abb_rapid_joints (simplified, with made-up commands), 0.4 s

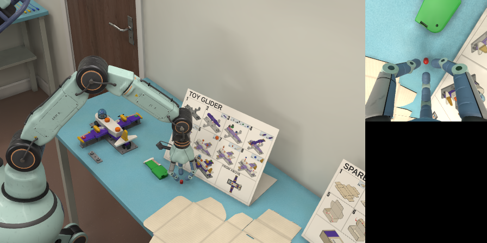R joints 33 28 92 8 51 -38, 429 -286 38, 0 0 -100, 100 0 0, 25, tips 0 -21 146, 18 10 147, -18 10 147. Torso joints 157. Base. Camera -445 -1431 1300, 50 65 -57, 80 -61 0
MoveAbsJ [32.9,27.6,92.2,7.8,51.1,-37.5], v10, fine, tool0;
g_MoveTo 25.3;
Set_thumb [0.0,-20.8,146.5];
Set_index [17.6,10.2,146.7];
Set_middle [-18.0,10.4,146.9];
Set_torso [157.3];
Set_base [0.0,0.0,0.0];

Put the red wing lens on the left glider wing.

MoveAbsJ [32.7,29.4,93.0,8.1,48.4,-37.7], v60, fine, tool0;
Set_thumb [0.0,-20.8,147.0];
Set_index [17.2,9.8,146.7];
Set_middle [-18.2,10.4,146.9];
